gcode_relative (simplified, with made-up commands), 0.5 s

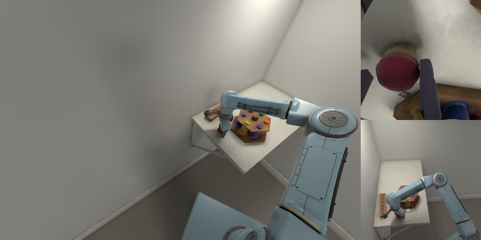R 543 221 39, 0 0 -100, 91 41 0, 61. Base. Camera 10 218 656, 59 28 -76, 43 -90 0

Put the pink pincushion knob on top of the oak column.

G91 G1 X-1.3 Y-0.9 Z-13.8
